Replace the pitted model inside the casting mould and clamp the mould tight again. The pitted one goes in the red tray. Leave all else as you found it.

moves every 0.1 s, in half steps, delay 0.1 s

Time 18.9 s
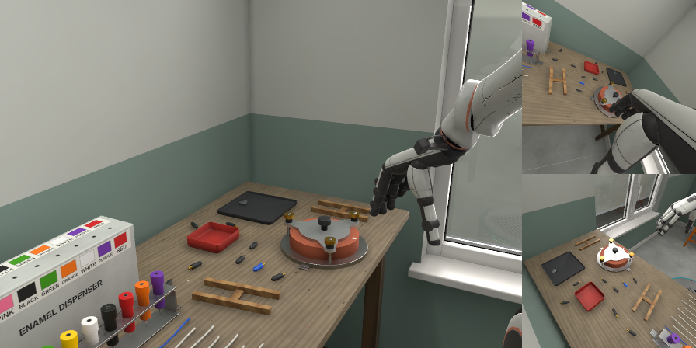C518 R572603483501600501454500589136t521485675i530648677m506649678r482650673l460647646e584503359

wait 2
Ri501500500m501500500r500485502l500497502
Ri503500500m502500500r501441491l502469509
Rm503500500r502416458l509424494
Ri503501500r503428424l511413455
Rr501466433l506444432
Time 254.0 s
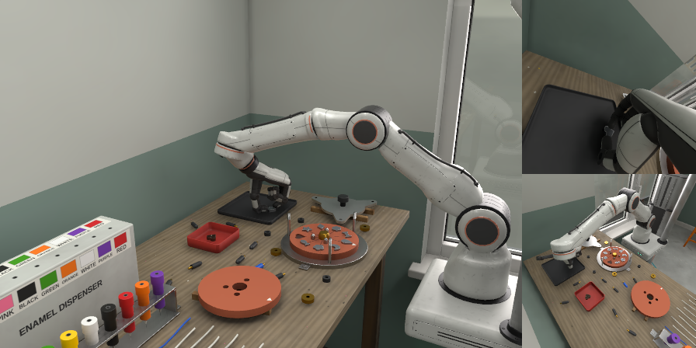C518 R507656623505600503586494550008t525545655i525586656m509564589r486560580l469560572e569571556

hold
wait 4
R502496499
hold
hold
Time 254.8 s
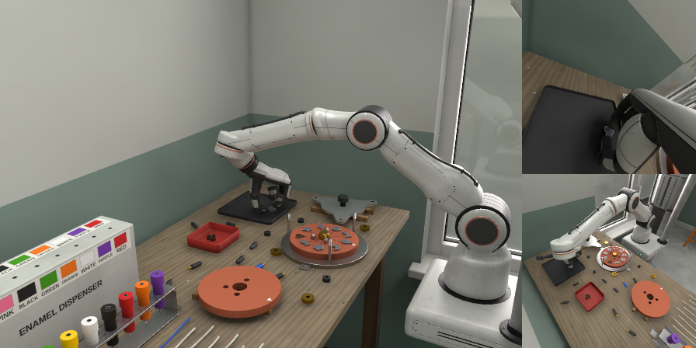C518 R508656623505600503586494550008t525545655i525586656m509564589r485561579l469560572e569571556

hold
hold
Rt502521490i504482491
Rt502522489i504480490
Rt502523489i504479489
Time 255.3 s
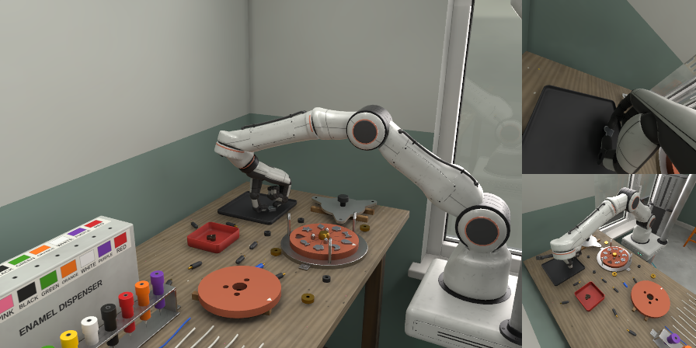C518 R508655623505600503586494550008t525545655i526586656m509564589r485561579l469560572e569571556

R500496500
hold
hold
hold
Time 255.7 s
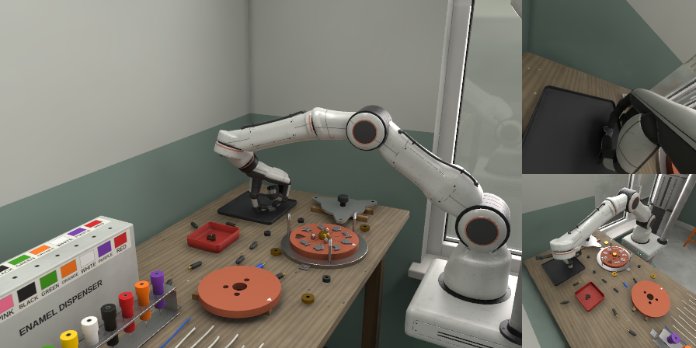C518 R507655623505600503586494550008t525546655i527586657m509564589r485561579l469560572e569571556

R503492501
R503486501
R503476498
R504470495
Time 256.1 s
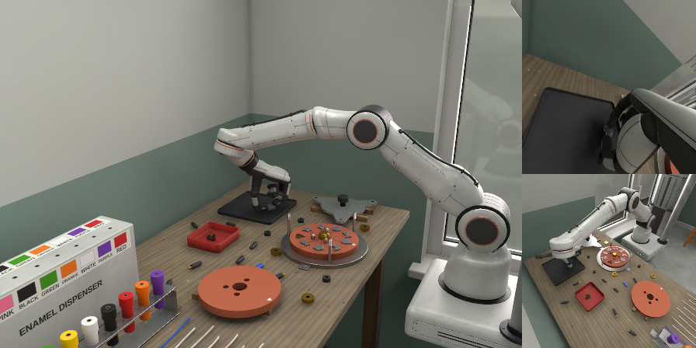C518 R508653623505600503586494550008t525546655i527586657m509564589r485561579l469560572e569570555

R506462483500498500500
R510456469500496500500
R516454449500494500500
R522456434500494500500
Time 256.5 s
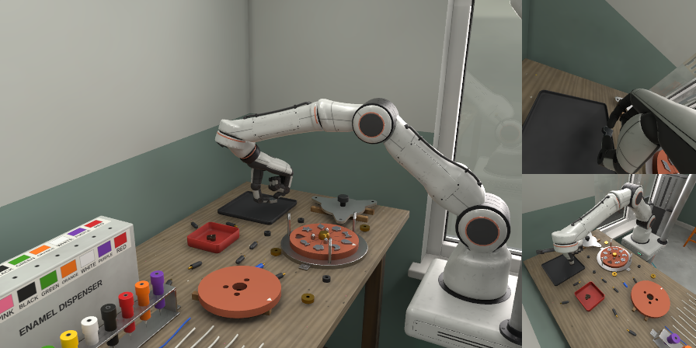C518 R509644616505600503585494553008t525546655i527586657m509564589r485561579l469560572e574563551

R524460426500494500500
R523464421499494498500
R524470419499492498500t503523488
R526474418499492498500
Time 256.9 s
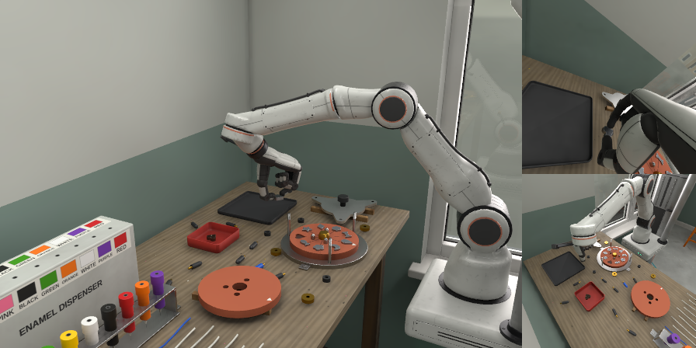C518 R514637600504600504582494557008t525546655i527586657m509564589r485561579l469560572e582553541

R527476415499492498500
R527480415499494498500
R527486415499494498500
R527492415499492498500
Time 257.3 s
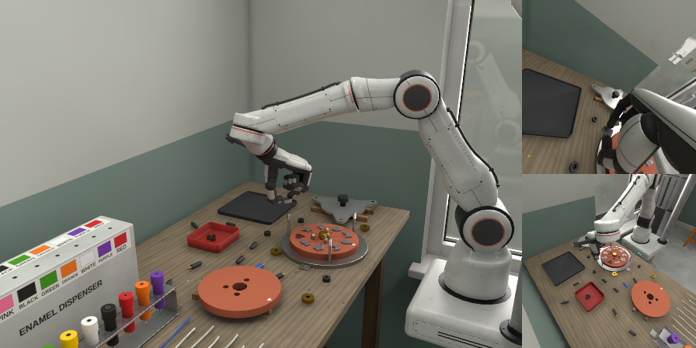C518 R519633581504600505578494562008t525546655i527586657m509564589r485561579l469560572e592545533

R527498415497492499500
R526506418497492499500
R524518423499494498500
R520530435499494498500
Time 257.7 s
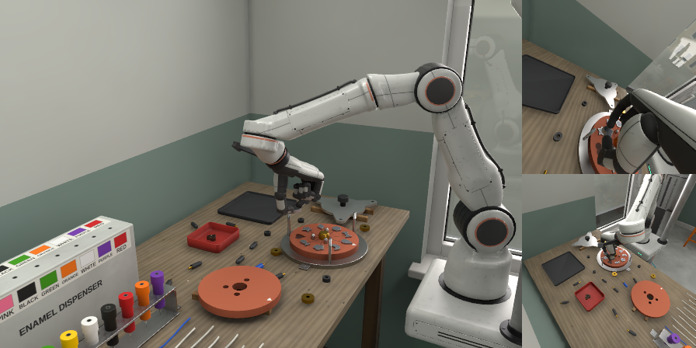C518 R524634564504600505574494566008t525546655i527586657m509564589r485561579l469560572e599541527

R515538454
R511538475497498499500
R506532490
R502522496
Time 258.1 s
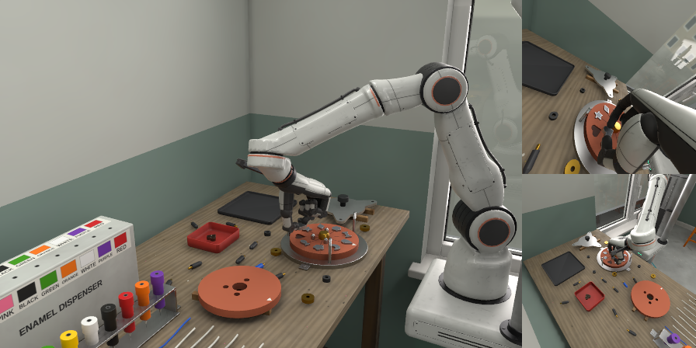C518 R526643557504600505573493568008t525546655i527586657m509564589r485561579l469560572e598542525

hold
R503500501t504523488
hold
hold
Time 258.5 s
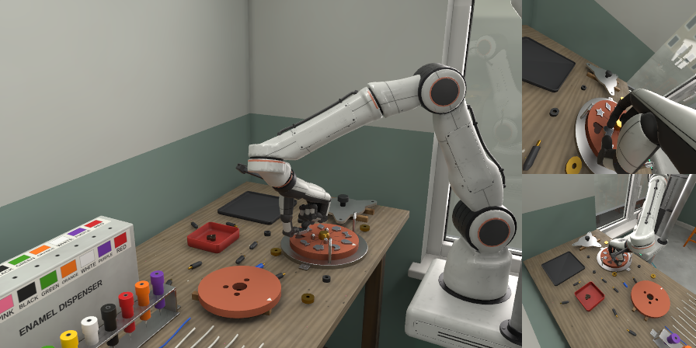C518 R526644556505600504573494568008t526546655i527586657m509564589r485561579l469560572e598542525

hold
hold
hold
R496502516500502500500
R489504529500506500500
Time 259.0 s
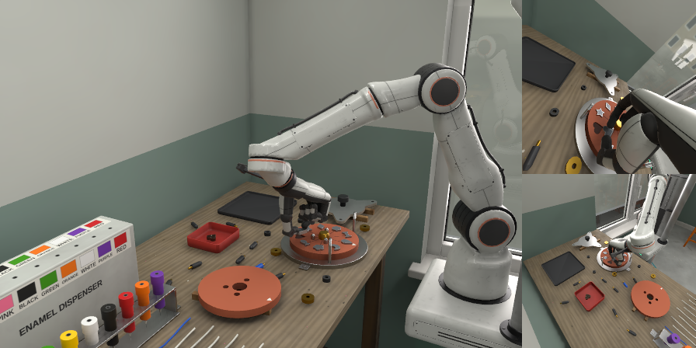C518 R526644557504600504573494568008t526546655i527586657m509564589r485561579l469560572e597542525

R489508529500506500500
R495512519500504500500
R502516511
R505514504
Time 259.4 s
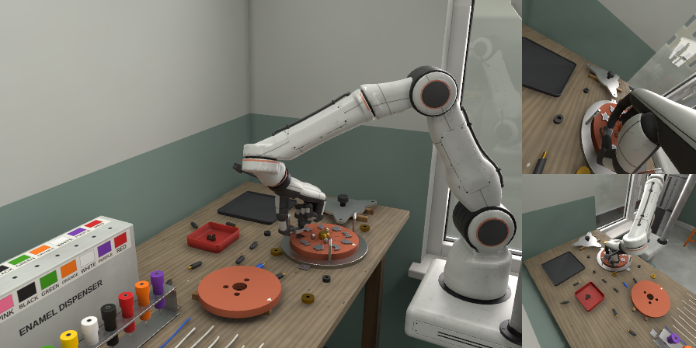C518 R524646562505600504575494565008t526546655i527586657m509564589r485561579l469560572e594544527

R507510500
R507506500
R507504500
R507502500
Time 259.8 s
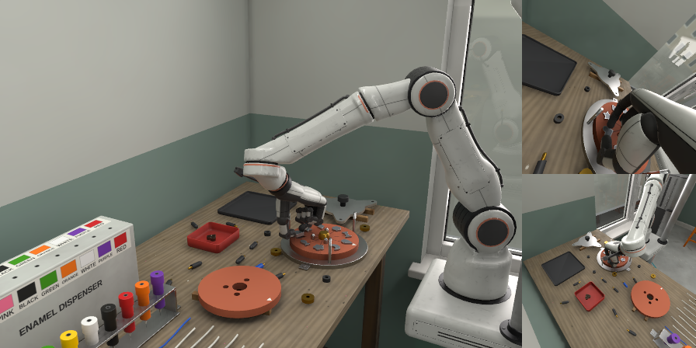C518 R525649562505600504575493565008t526546655i527586657m509564589r485561579l469560572e594544527

R507504500
R505504501
R503502501
hold
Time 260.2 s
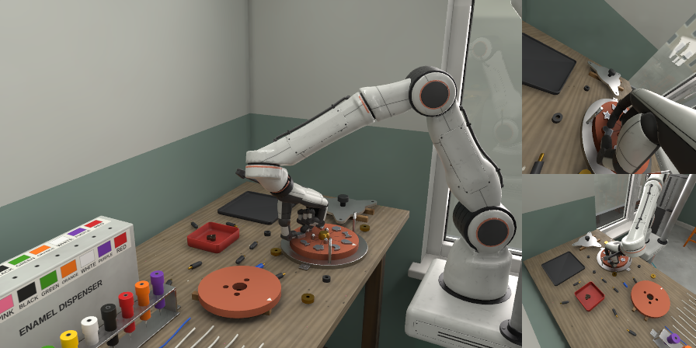C518 R526650562505600504575494565008t526546655i527586657m509564589r485561579l469560572e594544527

R500502500
hold
hold
R503502501t502518492i501484492
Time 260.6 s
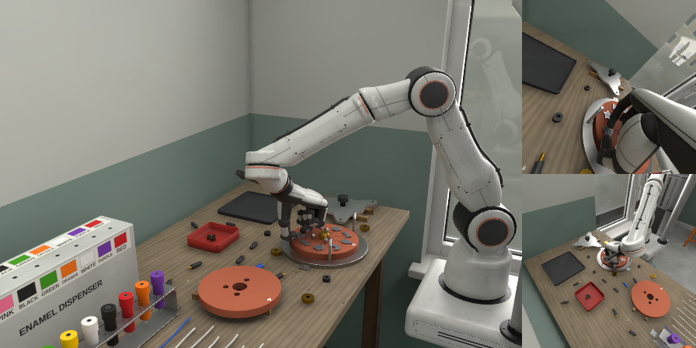C518 R526650562505600504575493565008t526546655i527586657m509564589r485561579l469560572e594544527

Rt501506498i500494498
Rt500499500i500501500
Rt500498500
Rt500497500i501503500
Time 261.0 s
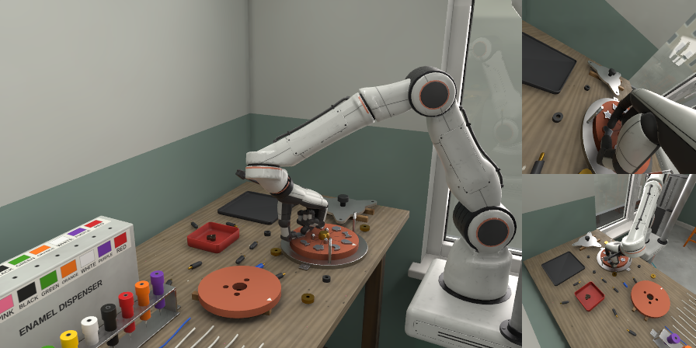C518 R526650562505600504575494565008t526546655i526586657m509564589r485561579l469560572e594544527

Rt500497500i500503500
Rt500497500
Rt500497501i500501500
Rt500497501
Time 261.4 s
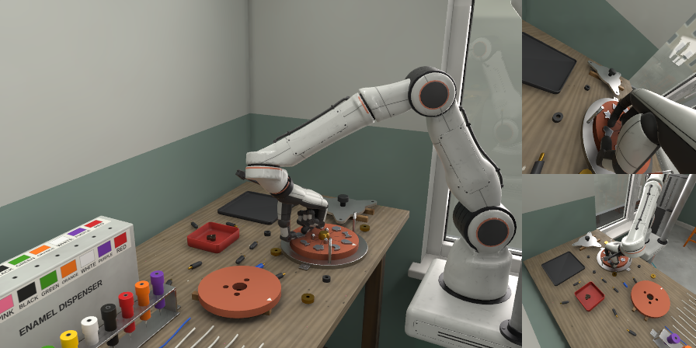C518 R526651562505600504575494565013t526542654i527589657m509564589r485561579l469560572e594544527

Rt500497501
hold
Rr501500500l499500500
R500498500
R501494502
R503486501t500498501
R503478501t499501500i499501500m500499504r499499502l502498503
R502472499t499502500m500499508r499498506l501499504
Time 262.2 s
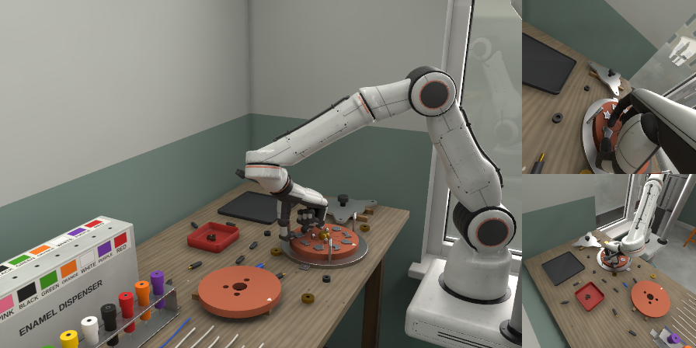C518 R526649562505600504575494565015t526540655i527589657m509564590r487561579l468560572e595543527

R501464502t499503500i499500500m500499508r499498505l502497507
R501460502t499502500i499500500m499500509r500498509l501499503
R503468501m499500508r500500505l502497505
R503478501r500501505l501498504
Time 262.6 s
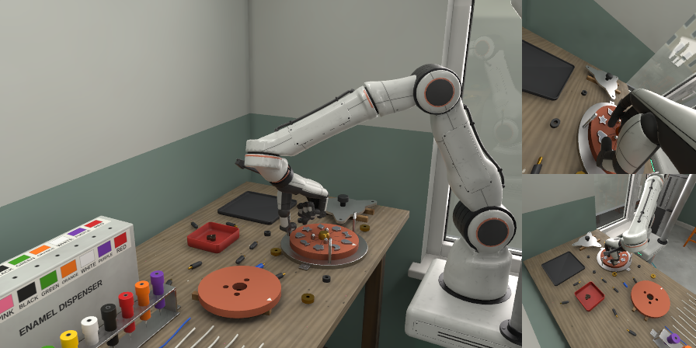C518 R526641562505600504575494565012t525543655i526590657m509562600r486558588l469557578e597542527

R501486502m500500503r500500503l501498504
Rm500500502l500500503
Rr500499502
Rr500499502l500501502
